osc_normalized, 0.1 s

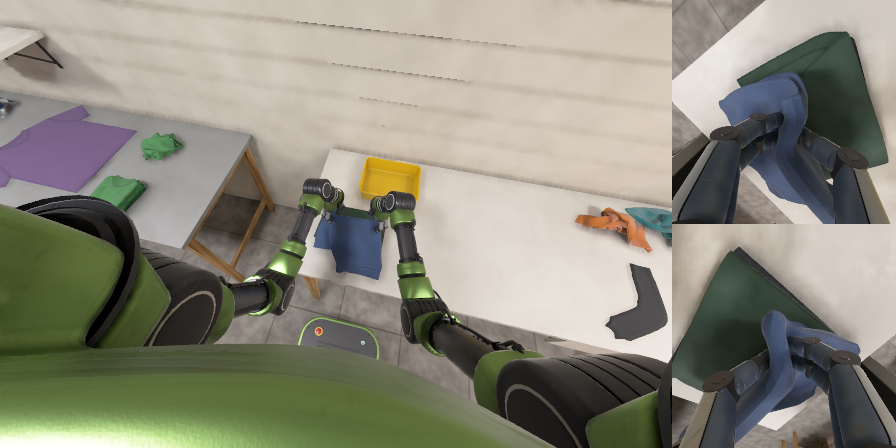R 565 -45 923, -9 0 -100, -73 -68 7, 5, tips 0 -12 144, 12 10 145, -12 11 146. L 565 134 923, -8 0 -100, 80 -60 -7, 5, tips 0 13 143, 12 -8 145, -12 -10 145. Base. Camera 98 15 1745, 47 11 -88, 22 -97 0

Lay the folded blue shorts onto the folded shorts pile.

[0.051, 0.002, -0.038, 0.000, 0.000, 0.000, 1.00, 0.000, 0.000, 0.000, 0.000, 0.000, 0.000, 0.000, 0.000, 0.000, 0.051, -0.003, -0.038, 0.000, 0.000, 0.000, 1.00, 0.000, 0.000, 0.000, 0.000, 0.000, 0.000, 0.000, 0.000, 0.000, 0.000, 0.000, 0.000]
